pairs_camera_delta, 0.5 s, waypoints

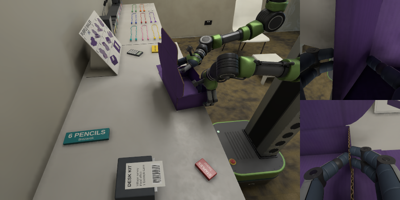R 135 -167 916, -88 45 13, -23 -66 72, 0, tips 0 -7 145, 12 7 145, -12 7 145. L 255 -1 789, -2 74 67, -25 -65 72, 49, tips 0 36 138, 12 -31 133, -12 -31 133. Base. Camera 571, -3 -73 -68

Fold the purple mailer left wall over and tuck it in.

R: position x=+1 y=+3 z=+1 rotation rx=-0.4 ry=-1.5 rz=+1.3 thumb thumb_x=+0 thumb_y=+24 thumb_z=-16 index index_x=+0 index_y=-21 index_z=-11 middle middle_x=+0 middle_y=-19 middle_z=-10 | L: position x=-36 y=+11 z=-5 rotation rx=-2.7 ry=-7.2 rz=+7.9 grip=-2 thumb thumb_x=+0 thumb_y=-1 thumb_z=-1 index index_x=+0 index_y=+0 index_z=-1 middle middle_x=+0 middle_y=+0 middle_z=-1 | base forward=+0 left=+0 turn_left=+0.0
